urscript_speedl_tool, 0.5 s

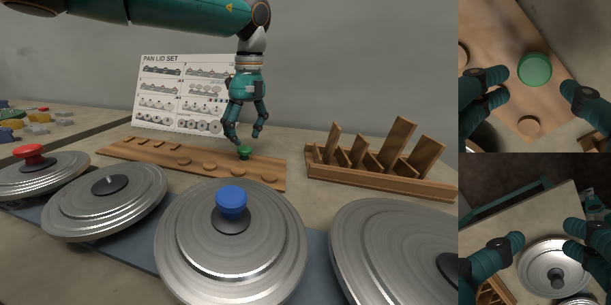R 470 -48 -46, 0 100 0, -64 0 -77, 33, tips 0 -17 145, 12 33 146, -12 33 146. L 41 165 389, 0 100 1, 86 -1 51, 45, tips 0 32 145, 12 -30 146, -12 -30 147. Base. Head 19 29. Camera 234, 0 48 87, 100 0 0

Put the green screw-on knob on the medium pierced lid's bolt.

speedl(in_tool([0.000, 0.000, 0.000, 0.00, 0.00, 0.00]), a=5) # right
rq_move(188) # right
set_thumb([0.000, 0.000, 0.000]) # right
set_index([0.000, 0.000, 0.000]) # right
set_middle([0.000, 0.000, 0.000]) # right
speedl(in_tool([0.003, 0.002, 0.056, 0.00, 0.00, 0.00]), a=5) # left
rq_move(164) # left
set_thumb([0.000, 0.000, 0.000]) # left
set_index([0.000, 0.000, 0.000]) # left
set_middle([0.000, 0.000, 0.000]) # left
set_base([0.000, 0.000, 0.000])
set_head([0.00, 0.00])
